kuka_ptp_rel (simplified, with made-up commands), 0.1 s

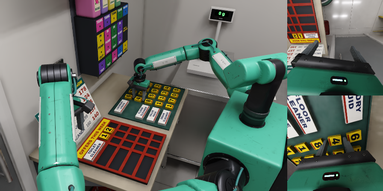R joints 109 41 -123 84 -73 72 -62, 670 -307 928, 0 0 -100, 99 14 0, 53. L joints 128 59 -99 99 -67 109 -137, 521 359 1211, 0 0 -100, 0 100 0, 110. Torso joints 595. Camera 65 701 1730, 41 -72 -56, -85 -52 5

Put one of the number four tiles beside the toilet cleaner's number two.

R: PTP_REL {A1 -0.09, A2 0.01, A3 -0.01, A4 -0.05, A5 -0.04, A6 -0.06, A7 -0.04}
